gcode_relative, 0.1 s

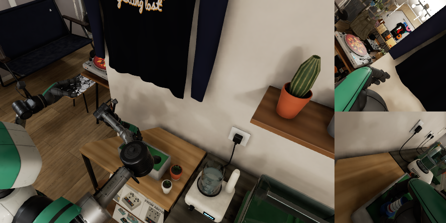R 560 -110 91, 1 -7 -100, 30 -95 7, 27, tips 16 26 124, 24 68 125, 7 68 125, -10 43 56, -22 42 51. L 533 142 340, 60 -80 1, -79 -60 9, 96, tips 15 12 123, 21 -106 124, 4 -106 125, -13 -107 122, -28 -104 102. Base. Camera -15 -542 989, 65 29 -70, 44 -90 4

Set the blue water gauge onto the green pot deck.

T1 G91 G1 X-0.1 Y-1.0 Z0.6 A0.3 B0.4 C10.4 S34.5
T1 M100 (thumb) -0.9 -0.5 0.0
T1 M100 (middle) 0.0 1.2 0.1
T1 M100 (ring) 0.1 -3.2 3.2
T1 M100 (little) -0.5 -1.8 3.8
M100 (base) 0.3 0.1 0.1
